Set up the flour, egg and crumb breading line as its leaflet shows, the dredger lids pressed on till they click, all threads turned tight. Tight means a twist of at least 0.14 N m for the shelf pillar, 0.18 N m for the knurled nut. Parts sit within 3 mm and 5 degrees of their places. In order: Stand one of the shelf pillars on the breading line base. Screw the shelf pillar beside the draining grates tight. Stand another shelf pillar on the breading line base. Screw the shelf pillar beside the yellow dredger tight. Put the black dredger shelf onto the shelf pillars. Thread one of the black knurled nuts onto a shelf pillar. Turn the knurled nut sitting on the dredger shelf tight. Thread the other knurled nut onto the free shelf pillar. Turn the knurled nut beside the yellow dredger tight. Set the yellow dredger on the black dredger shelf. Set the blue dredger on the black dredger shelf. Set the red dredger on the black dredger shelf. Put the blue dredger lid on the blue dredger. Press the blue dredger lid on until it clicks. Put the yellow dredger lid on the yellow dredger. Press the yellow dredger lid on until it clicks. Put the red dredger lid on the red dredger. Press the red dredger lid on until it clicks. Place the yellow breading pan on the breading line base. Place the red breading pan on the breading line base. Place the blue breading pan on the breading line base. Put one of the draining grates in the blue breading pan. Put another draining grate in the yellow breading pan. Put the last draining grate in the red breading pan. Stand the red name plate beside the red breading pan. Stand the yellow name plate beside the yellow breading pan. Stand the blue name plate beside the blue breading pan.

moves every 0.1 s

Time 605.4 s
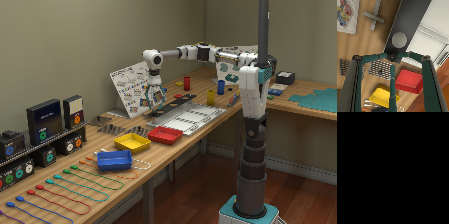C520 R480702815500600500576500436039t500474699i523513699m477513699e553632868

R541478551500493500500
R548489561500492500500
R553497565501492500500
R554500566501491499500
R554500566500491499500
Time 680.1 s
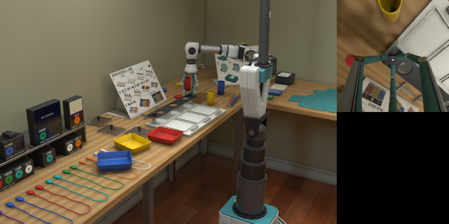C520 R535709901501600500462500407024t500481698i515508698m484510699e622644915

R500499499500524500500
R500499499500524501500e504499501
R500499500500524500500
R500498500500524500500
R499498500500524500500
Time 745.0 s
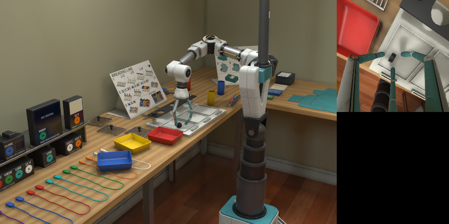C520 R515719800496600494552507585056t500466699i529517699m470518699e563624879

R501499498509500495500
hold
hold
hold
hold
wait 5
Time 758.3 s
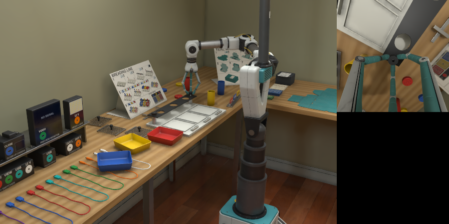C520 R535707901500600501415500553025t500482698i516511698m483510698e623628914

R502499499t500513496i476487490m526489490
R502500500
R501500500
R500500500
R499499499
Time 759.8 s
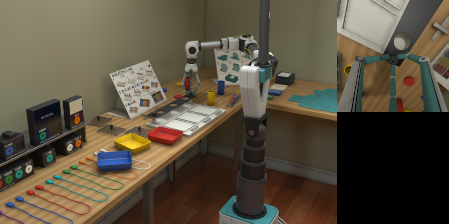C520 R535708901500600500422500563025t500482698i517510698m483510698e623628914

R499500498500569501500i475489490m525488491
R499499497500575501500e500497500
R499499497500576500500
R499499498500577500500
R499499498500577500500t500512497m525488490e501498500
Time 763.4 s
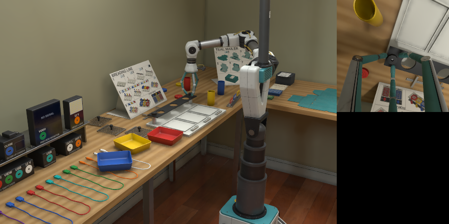C520 R535708901500600500439500420040t500473700i523513699m477513700e622621913

R500498499500425500500
R500499499500425500500
R500499498500424500500
R501499499500425500500e501505501
R500499499500424501500
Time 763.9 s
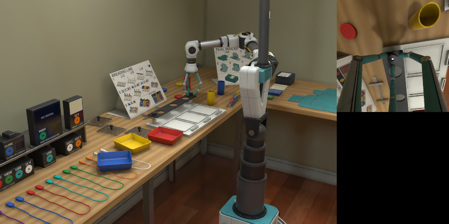C520 R535708901500600499542499409040t500473700i523513699m477513700e622624913

R500498499500425501500
R500498498500425501500
R501499498501425500500e502503501
R501499498501424500500
R500498498501424501500
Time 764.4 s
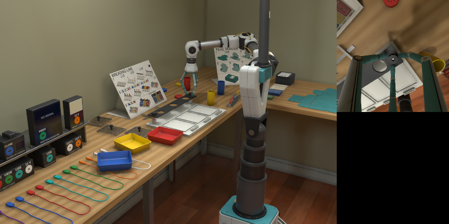C520 R535708901500600500600500495040t500473700i523513699m477513700e623625914

R500499498500424500500
R500499499500425500500e502505501
R500499499500425500500
R500498499500425501500
R501498498500425501500e503504502
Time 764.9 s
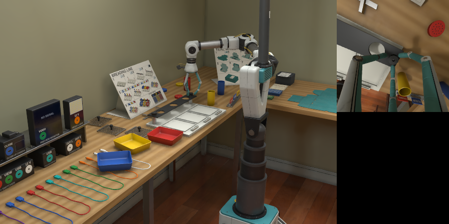C520 R535708901500600500550500586040t500473700i523513699m477513700e623627914

R501499499500425500500
R501499499501425500500
R500499499501424500500
R500499499500424500500e500502501
R500498498500424500500t500504500i498499500m503498500
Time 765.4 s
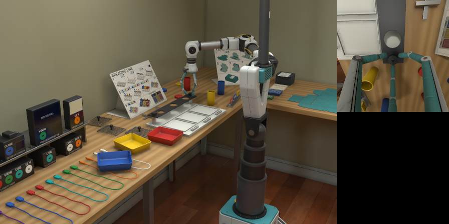C520 R535708901500600500447500585040t500474700i523513699m477513700e623628914

R500498498500425500500t500506500i496498500m505497500
R500498498500429500500t500506500
R501499499500449500500i496498500m504498500
R501499499500472500500t500505498i496497499m506497498
Rt500511496i489493496m514493495
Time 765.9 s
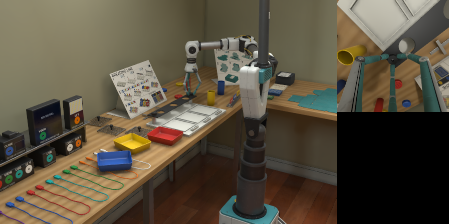C520 R535708901500600500403500524028t500480699i518510699m481510700e623629914

R500499498t500508497i492495497m510496496
Ri492495497m511496497
Rt500508498i491495497m512495496
Ri490494497m513495496
R500498498500504500500t500510497i488493496m515494495
R500498498500524500500t500512496i487492495m517493494e502498500
R500498498500547500500t500509498i490494497m514495496
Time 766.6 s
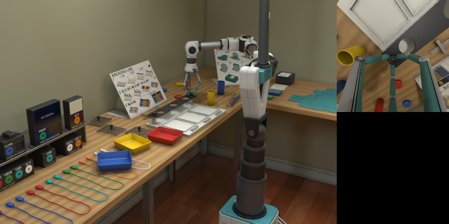C520 R535708901500600500403500525026t500481699i517509698m482510699e623629914

R499498498500566500500t500509497i488495496m514493495
R499498498500573500500i488495496e499496500
R499498498500575500500t500510497i486494495m514491495
R499498498500575500500t500512497i485493495m517490494
R499498498500576500500t500514495i482491493m520489492
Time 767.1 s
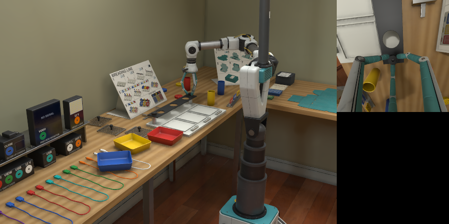C520 R535708901500600499473501596026t500482699i517510699m482510699e623628914

R499498499500576500500e501498501
R499498499500576500500t500512496m519490493
R500498499500575500500m519489493
R500498499500575500500t500513496i481490493m521488492
R500498499500576500500
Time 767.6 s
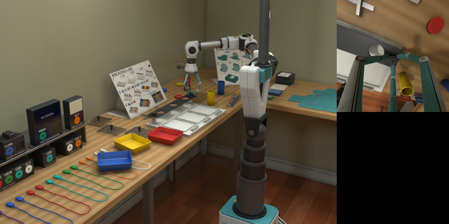C520 R535708901500600499573501568026t500482698i517510698m483511699e623627914

R500498499500576499500t500510497i484493494m517490493e500495499
R500498499500576500500t500507498i487495496m514492495
R500498498500576500500
R500498498500576500500t500508498i486494495m514491495e501496499
R501498498500575500500t500509498i484493495m515490495
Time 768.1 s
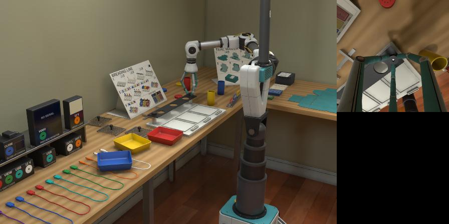C520 R535708901500600500594500466026t500482698i518510699m483511699e623625914

R500498498500575500500t500511497i481492493m517489493
R501498498500575500500t500512496i479492492m519488492
R501498498500576500500e499496499
R500498498499576500500i480493493m518488493
R500498497500576500500t500509498i483495495m515491495
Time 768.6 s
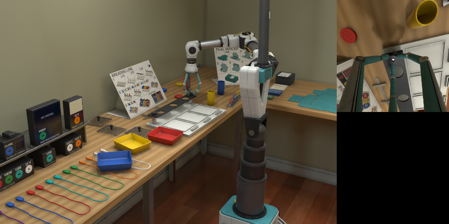C520 R535708902500600500514500401026t500482698i517510698m483510699e623623913

R500498497500576500500t500508498i485496495m513492495e500495499
R500498497500575500500t500510497i482495494m516491494
R500498498499575500500t500512496i481494493m517490493
R500498498499571500500t500510497i485495495m514492495
R499498498500552500500t500503499i495498499m505498499
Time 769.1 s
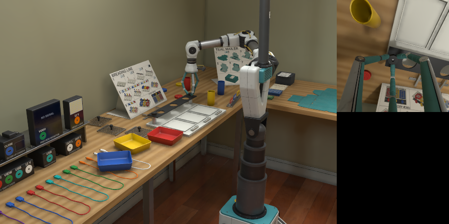C520 R535708901500600500426500433026t500481699i517510698m483509699e623621913

Rt500499500i501500500m500501500
R499498498500510500500t500499500i501501500m499501500
Rt500499500i501502500m498501500
Rt500499500i502502500m498501500
Rt500497500i503502500m497502500
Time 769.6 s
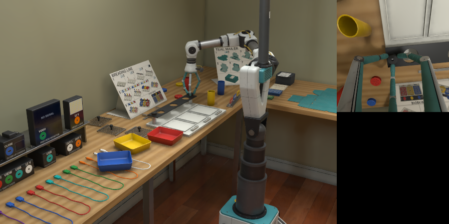C520 R535708901500600500407500463031t500478699i519510699m481511699e622621913

Ri502501500m497502500
hold
Rt500498500i501501500
R501499499500496500500i501501501m499501500
R501499499500476500500e500500500
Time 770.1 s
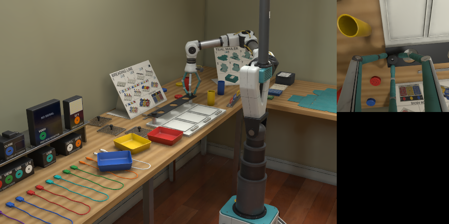C520 R535708901500600499408500460039t500474699i522513699m477513699e622621913

R500498499501453500500i501501500
R500498498501435500500i501501500
R500498498501427500500
R500499499500425500500e501505501
R500499499500425500500
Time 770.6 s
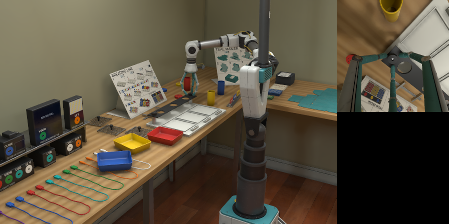C520 R535708901500600500477500403041t500474699i523513699m477513699e622622913

R500499499500425500500
R500498498500424500500
R501499499500424501500e501506501
R501498499500424501500
R501498498500425501500
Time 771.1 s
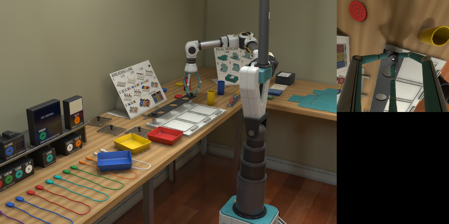C520 R535708901500600499576500435041t500474699i523513699m477513699e623624914

R500498498501425501500
R500499498501425500500e500505501
R500499499501425500500
R500498499500425500500
R501499498500424500500e502504501
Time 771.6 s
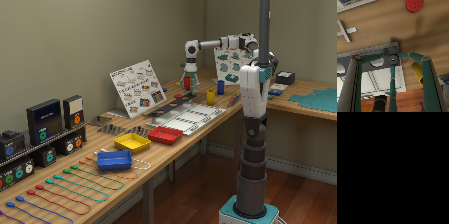C520 R535708901500600500596500526041t500474699i523513699m477513699e623626914

R501499498500424500500
R500499498500424501500
R500499498500425500500
R500499499500425500500e500503501
R500498499500425500500
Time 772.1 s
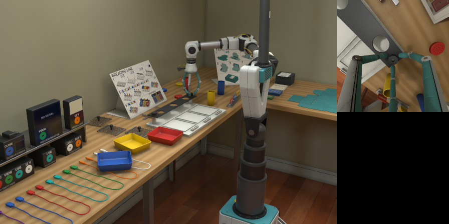C520 R535708901500600500510500599041t500474699i523513699m477513699e623628914

R500498499500425501500
R501498499500425501500
R501499499500425501500t500502500i498499500m502499500e502504501
R501499499501424500500t500504500i496498500m504498500
R500499498501428500500t500504500
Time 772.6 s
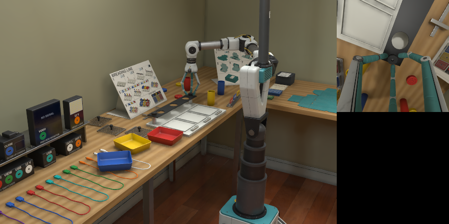C520 R535708901500600500417500555035t500477699i521512699m480512699e623629914

R500499498501448500500t500504500i496498500m504498500
R500499498500472500500t500501500i499499500m501499500
Rt500508498i490494497m510494497
Rt500516494i481489492m520488492
Rt500511496i488493495m514492495
Rt500512496i487492495m515492494
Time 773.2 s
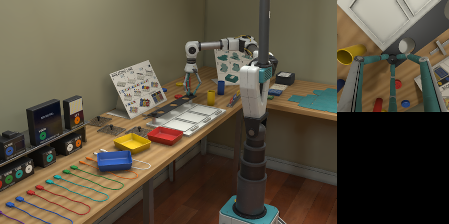C520 R535708901500600500403500524026t500480698i516510698m483509698e623630914

Rt500514496i484489494m518490493
Rt500517494i480487492m522488491
R500497498t500518494m523487491
Ri479487491
Rt500519494i479486491m524487490
Rt500520493i477485490m525486489
Rt500523492i474483488m529484487
Rt500524491i472482487m530483486
hold
R500497498500513500500
R500497498500536500500e501497500
R500497498500558500500
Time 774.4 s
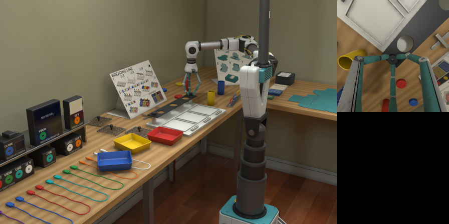C520 R535708901500600500410500544025t500480698i516509698m484510698e623629914

R500497498500570500500
R500497498500574500500e500497500
R500497498500575500500
R500497498500576500500
R500497498500576500500i472481487m530481486e501497501
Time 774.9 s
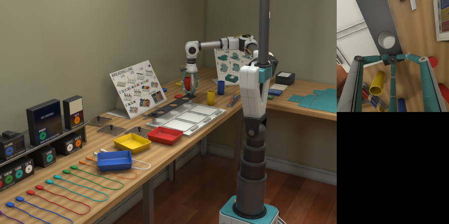C520 R535708901500600500496500600025t500481698i516510698m484510698e623628914

R500497498500575500500
R500497498500575500500
R500497498500575500500e501497499
R500497498500576500500
R500497498500576500500
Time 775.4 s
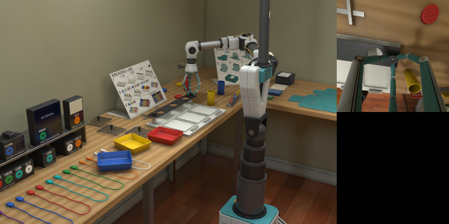C520 R535708901500600500586500550025t500481698i516509698m484510698e623626914

R500497498500576500500
R500497498500575500500t500523492i471481486m528480486
R500497498500575500500e501495499
R500497498500575500500
R500497498500576500500
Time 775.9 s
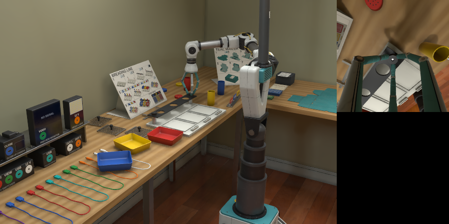C520 R535708901500600500585499447025t500481698i517509698m485510698e623625914

R500497498500576500500t500522492i471482486m527480486
R500497498500576500500e500495499
R500497498500575500500
R499497498500575500500
R499497498500575500500
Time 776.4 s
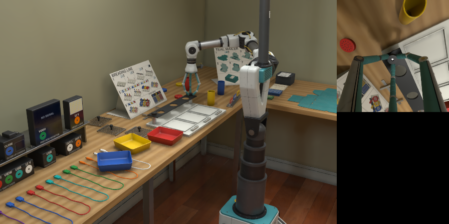C520 R535708901500600499492499400025t500480698i516509698m485509698e623623913

R499497498500576500500t500524491i469482485m527480486
R500497498500576500500e500495499
R500497498500576500500t500525492i468482485m528480486
R500497498500562500500t500513496i484491494m515490494
R500497498500539500500t500501500i501500500m501500500
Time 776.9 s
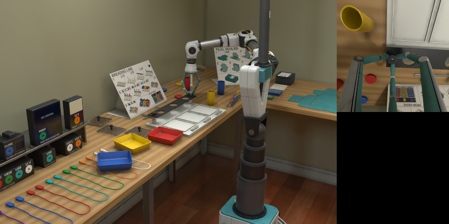C520 R535708901500600500411499454026t500479698i516508698m484509698e622621913

Rt500499500m500501500
Rt500499500i502501500m499501500
Rt500499499i501501500m499501499
Rt500499499i502501500m499501499
hold
Ri501501500m499500500
R501499499500487500500
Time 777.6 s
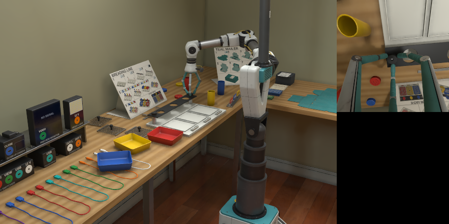C520 R535708901499600499407499462033t500476698i520510698m482511698e622621913

R501499499501464500500
R501499500501443500500e501505501
R500498499501430500500t500499501i502502500m497502501
R500499499500426500500
R500498499500425500500t500499501i503502501m497502501e501504501
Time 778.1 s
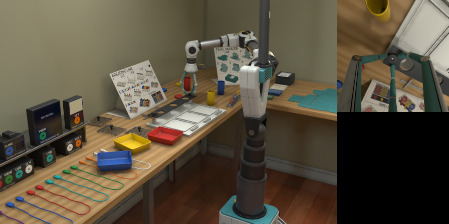C520 R535708901500600500448500415035t500475698i521511698m480512698e623622913

R501499499500425500500t500499501m498501501
R501498499501425500500t500499501i501501501
R501499498501424500500
R500499498501424500500m499500500
R500499498500424501500e502505501
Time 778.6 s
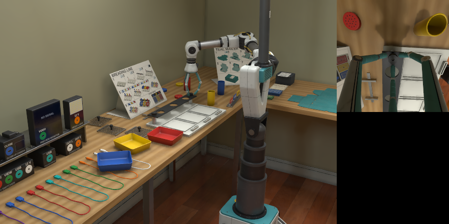C520 R535708901500600500560500420040t500473700i523513700m477513700e622624914

R500498499500425501500
R501498499500425501500
R501499499500425500500
R501499498501425500500e501505500
R500498498501425500500
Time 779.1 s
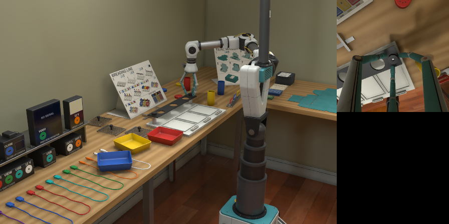C520 R535708901500600499600500505041t500473700i523513700m477513700e623626914

R500498498500424500500
R500498499500424500500e501504501
R500499499500424500500
R500499499500425501500
R501499498500425501500e502502502
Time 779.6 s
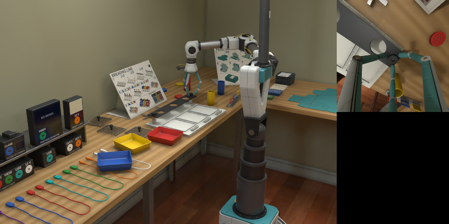C520 R535708901500600500531500595041t500473700i523513700m477513700e623628914

R501499499500425500500
R500498499500425500500
R500498498500425500500
R500499498500425500500t500505500i495497500m505498500
R501499499500424501500e503504501
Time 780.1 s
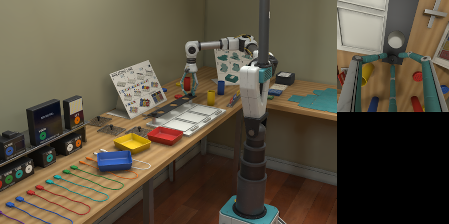C520 R535708901500600499431500572038t500475700i522513700m477513700e623629914

R501499499500437501500t500505500i495497500m504498500
R501499499500460500500t500503499i496498499m503498499
Rt500512496i486492495m514492495
Rt500520493i477486490m524486490
Rt500520493i476485489m525486490
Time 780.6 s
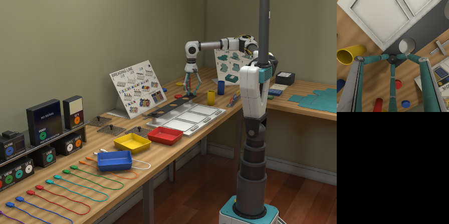C520 R535708901500600499403500523026t500480699i516510699m483509698e623629914

R500498498t500513496i485489494m516492495
R500498498501504500500m515492495
R500498498500525500500
R500498498500548500500
R500498498500566500500e502498500
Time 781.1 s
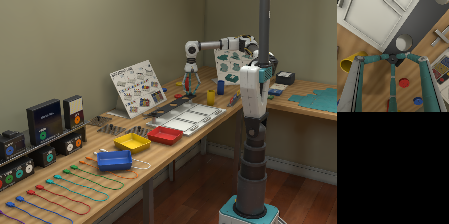C520 R535708901500600499415500553026t500480698i516509699m484511699e623629914

R500498498500573500500
R500498498500575500500
R500498498500575500500i483492494m514488494e501497500
R500498498500575500500t500514496i482491493m515487493
R500498498500576500500i481491493m515486494
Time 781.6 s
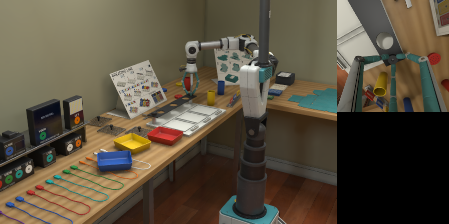C520 R535708901500600499506501600026t500481698i516509699m484511699e623628914

R500498498500576500500i481490493m516486493
R500498498500576500500t500516495i479488492m519484492
R500498498500575500500t500517495i477487491m520484491
R500498498500575500500
R500498497500576500500t500516495i478488491
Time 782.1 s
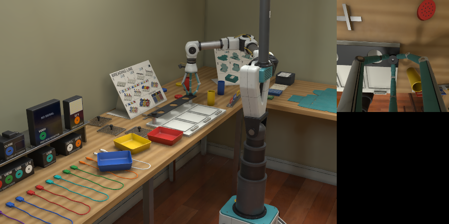C520 R535708901500600500586500550025t500481698i516509699m484511699e623628914

R500498497500576500500i479488492m519484492
R500498497500576500500
R500498497500575500500
R500498498500575500500t500515495i479489492m517484492
R500498498499576500500
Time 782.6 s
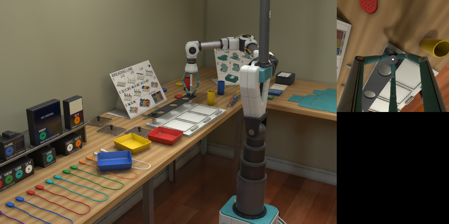C520 R535708901500600500578500438026t500481698i517509699m484510699e623628914

R500498498499576500500
R499498498500576500500
R499498498500576500500t500516495i478488491m518486492
R499498498500576500500
R499498498500576500500
